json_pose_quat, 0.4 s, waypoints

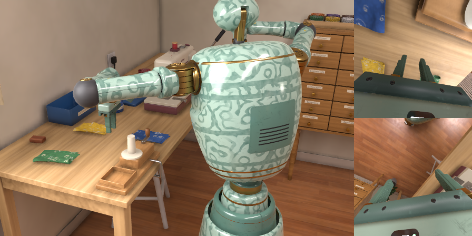R 464 -227 228, 0 0 -100, 1 100 0, 110. L 358 429 101, 0 1 -100, -76 64 1, 33. Base. Camera -1081 774 804, 83 -37 -41, -41 -91 0
{"right": {"position": [0.464, -0.227, 0.228], "rotation": [0.001, -0.003, -1.000, -0.002], "gripper": 0.110}, "left": {"position": [0.358, 0.429, 0.101], "rotation": [0.004, -0.421, 0.907, 0.005], "gripper": 0.033}, "base": [0.000, 0.000, 0.000]}

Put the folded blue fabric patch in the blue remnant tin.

{"left": {"position": [0.367, 0.259, 0.103], "rotation": [-0.001, -0.394, 0.919, 0.001], "gripper": 0.036}}
